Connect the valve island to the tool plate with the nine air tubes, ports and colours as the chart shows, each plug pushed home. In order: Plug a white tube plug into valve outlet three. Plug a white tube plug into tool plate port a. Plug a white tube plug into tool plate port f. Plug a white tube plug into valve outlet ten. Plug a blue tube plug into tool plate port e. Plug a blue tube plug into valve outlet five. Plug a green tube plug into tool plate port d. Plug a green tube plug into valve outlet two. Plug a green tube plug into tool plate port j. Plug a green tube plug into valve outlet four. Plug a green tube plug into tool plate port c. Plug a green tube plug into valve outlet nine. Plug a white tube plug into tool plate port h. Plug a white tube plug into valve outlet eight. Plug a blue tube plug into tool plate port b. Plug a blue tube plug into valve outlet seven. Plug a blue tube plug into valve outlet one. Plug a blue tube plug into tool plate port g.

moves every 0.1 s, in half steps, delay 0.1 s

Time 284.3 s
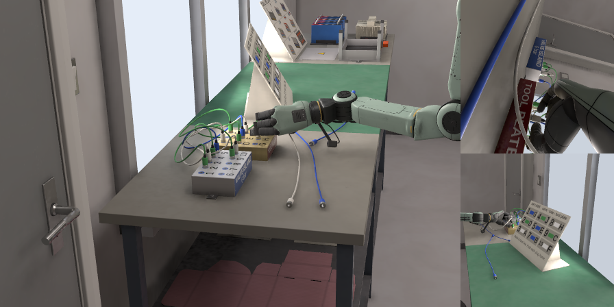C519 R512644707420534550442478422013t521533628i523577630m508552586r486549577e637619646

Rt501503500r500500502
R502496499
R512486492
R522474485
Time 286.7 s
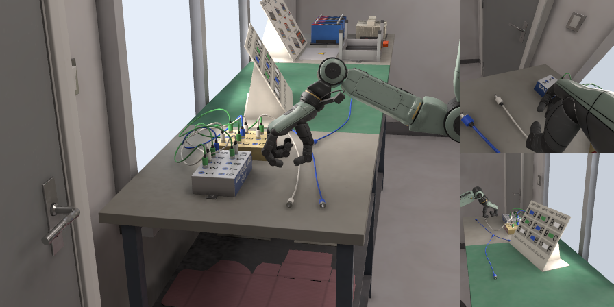C519 R529646641500597474401497490013t522534628i523579630m508552589r486549579e637619643

R497494433463528497500
R499508450476518500500
R498522468487508501500
R499520483
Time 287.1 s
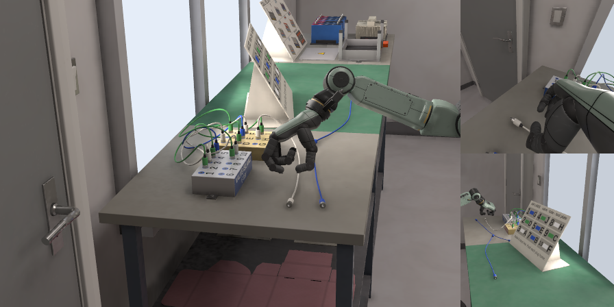C519 R529646627496588453400500508013t522534628i523579630m508552589r486549579e643619641

R499510494
hold
hold
R499514483498506501500
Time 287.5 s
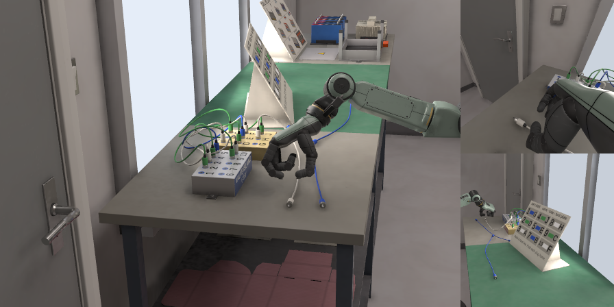C519 R529648625496588452400500508013t522534628i523579630m508552589r486549579e645619641

R497528466498510501500
R497536461500510500500
R498536468500508500500t500501500i500498500
R499532478500506500500
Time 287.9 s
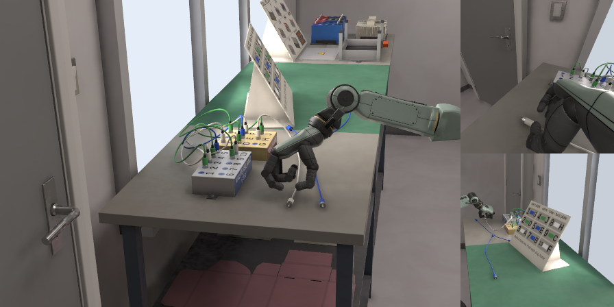C519 R528654618493587452401500515013t522534628i523579630m508552589r486549579e647619641

R499526487t501506499i501495498m500500498r500500498
R498520492t500502500i500499500m500500501r500499500
R500514496t500503499i500497499m500501500
R501506497t499498501i499501501m500501502r500500501
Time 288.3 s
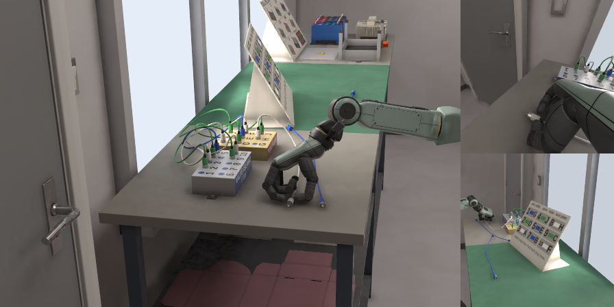C519 R528659615492587452401500516007t523537628i524576630m508552589r486548579e649619642

Rt500499500i500499500m500501500
R500500500t500499501i500501501m500500501
Rt500500501i500499501
Rt500504501i501496501
Ri501495500
Ri501494500
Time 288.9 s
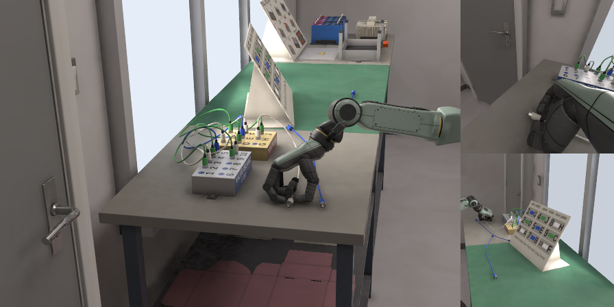C519 R528659615492587452401500516007t523537629i524574631m508553590r486549579e649619642

Rt499502500i500494500
Rt499499500i499499500
Rt500504497i501495496m500500498r500500499
Rt501511494i502489493m500499496r500500496
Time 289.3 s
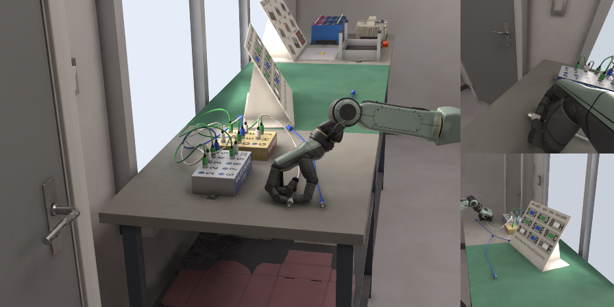C519 R528659615492587452401500516002t523540629i524569632m508553590r486549579e649619642

Rt502514493i503487492
R500492500t501508496i502492496m500500496r500500496
R500484500t501507498i501494498m500500496r500500497
R500472500m500500496r500500497
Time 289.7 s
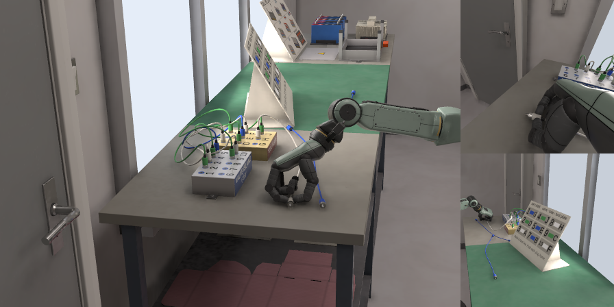C519 R528659615492587452401500516000t523541627i526568630m508552586r486549575e649619642

R498466501m500500496r500501497
R500478500i501493496m500500496r500501497
R500492500t501508497i501491496m500500496r500501497
hold
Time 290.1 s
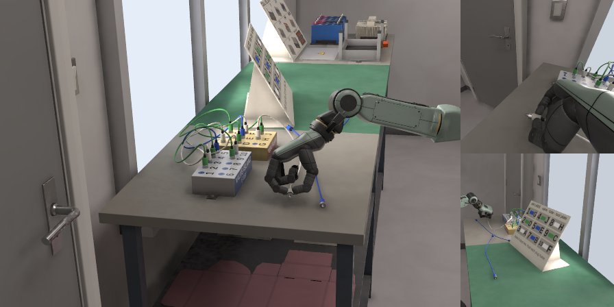C519 R528653615492587452401500517000t522542628i525568631m508552580r486549571e648619642

Rm500501498r500501498
R498498501
R493490510508496498500
R485480520516490497500m500501499r500501499
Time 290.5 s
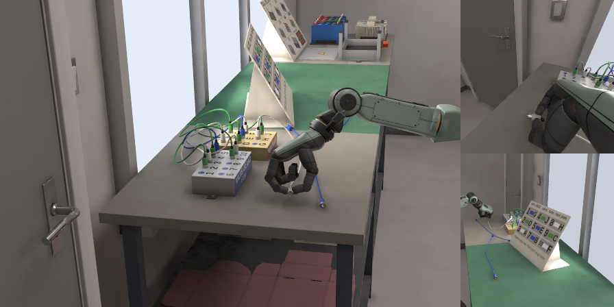C519 R528653616492588452401500516000t522541628i524567631m508553577r486551568e648619642

R472470531527482496500t502509496
R464460541539476497500t502508497
R459454545546474499500t502510496i502491495
R458452546549472501500t502512495i502489494
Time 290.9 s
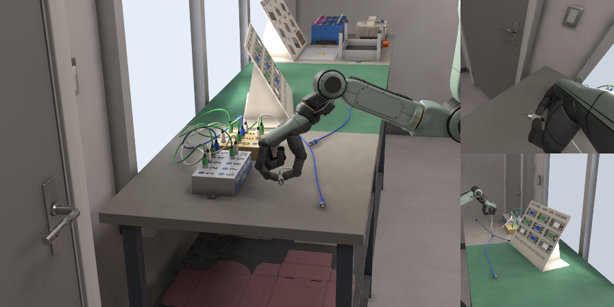C519 R521646624499597474400499501000t522541628i524567631m508554576r486551568e636619642

R459452545550470503500t502513494i503487493
R460454543551470505500t502512494i503488493m500500499
R460458541551470509500t501509496i501490495r500501499
R461462538548470513500t501508496i498492495
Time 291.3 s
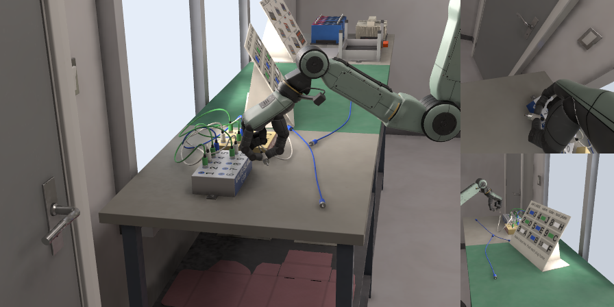C519 R512636636496599512402499478000t523542629i528567631m508554576r486552568e621617642

R462464537548470517500t502510495i500490494
R464466537547470520500t502511495i502489494
R464468532546470523500t502513494i502488493r500499500
R465472529544470524500t502515493i502486492
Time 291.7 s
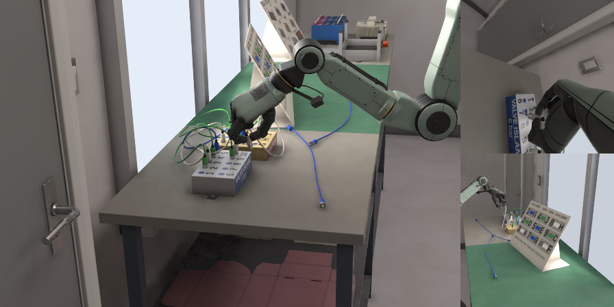C519 R502627646477587543411498455000t523542628i525567631m508554575r486552567e616616641

R469476528543470526500t503517492i504485491
R470480525540472530500t503517491i504484490
R473494523536474530500i504484490
R478510519527478525500
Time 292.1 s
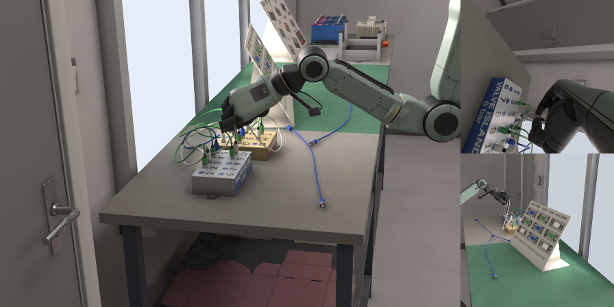C519 R494621652449562559423498436000t523542628i524567631m508554575r486552567e621617641

R487538510517486517500
R495560504509492509500
R499556503
R500542500
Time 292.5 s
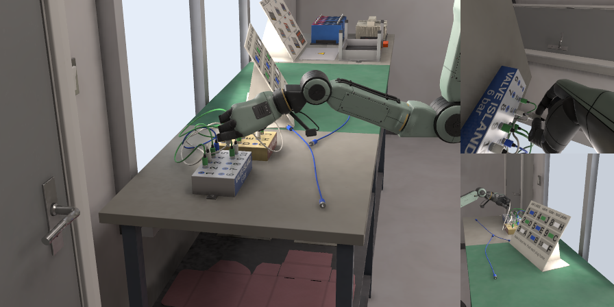C519 R490630654438549561430499429000t523542628i524567631m508554575r486552567e629618642

R500522500t502515493i503485491
Rt502511495i503489494
Rt501507497i501492496r500501500
Ri500492495
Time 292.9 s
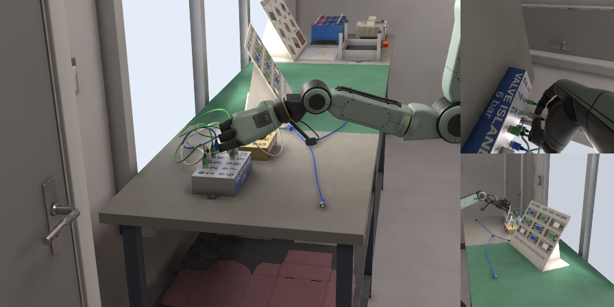C519 R490633655437549561430498429000t523542629i527567631m508554575r486552567e630619642

hold
hold
hold
R502510499501500502500
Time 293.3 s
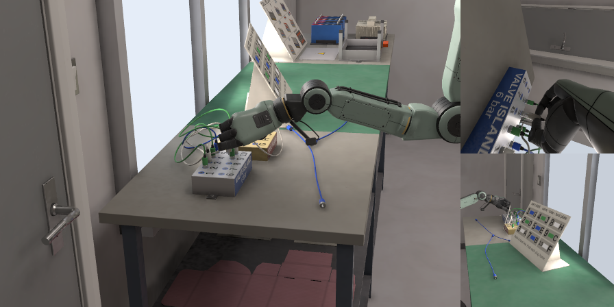C519 R490633655438549560430498429000t523541629i525567631m508554575r486552567e630619642

R504520498502500504500
R504520498500500504500
R502516499
R500514500501500502500
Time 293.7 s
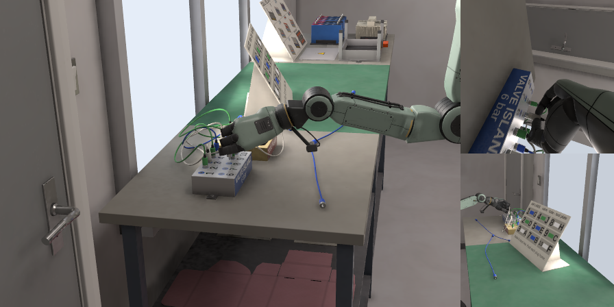C519 R491637654436548561430497429000t523541629i525567631m508554575r486552567e632619642

R500512500
R500512500
R500512500
hold
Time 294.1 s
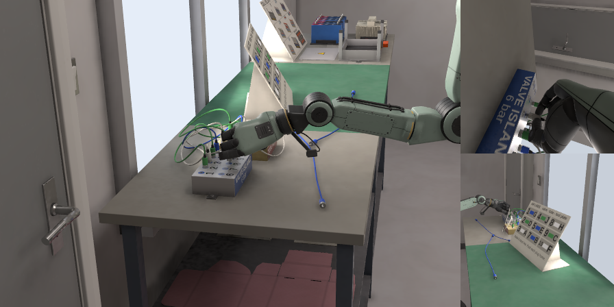C519 R491639654436547561430496429000t522541628i525567631m508554575r486552567e633619642

Rt503510496i502490495r500499501
Rt503511495i502489494
Rt504513494i502487493
Rt504515493i502485491
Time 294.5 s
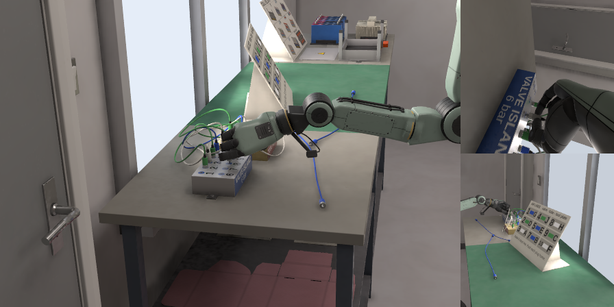C519 R491640654436547561430496429000t522542628i526567631m508554575r486552568e633619642

R501508502t504517491i502483489
R501510502
R500510500
Ri503483490
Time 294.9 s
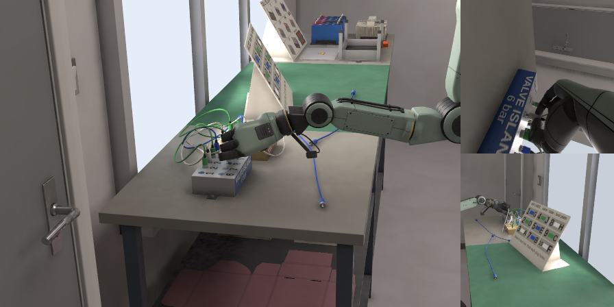C519 R491640654436547561430496429000t523542628i525568631m508554575r486551568e633619642

hold
hold
hold
R498508501
